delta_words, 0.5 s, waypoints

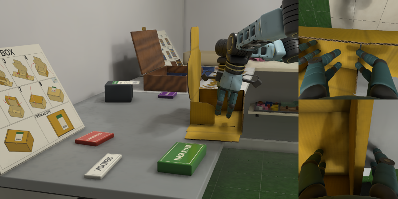R 279 324 1484, 0 100 1, 23 -1 97, 112, tips 18 -66 131, 19 66 131, -19 66 131, -19 -66 130. L 240 287 1296, -16 96 25, -23 21 -95, 34, tips 18 26 131, 19 -25 131, -19 -25 131, -19 26 131. Base. Camera 1139, 0 19 98, 100 1 0

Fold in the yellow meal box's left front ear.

R down 12 tipaway 3 cw 1 tipright 1t501501501i500500500m500500500r500504502 L left 2 down 1 tipaway 0 open 1i500500500m500500500r500499501
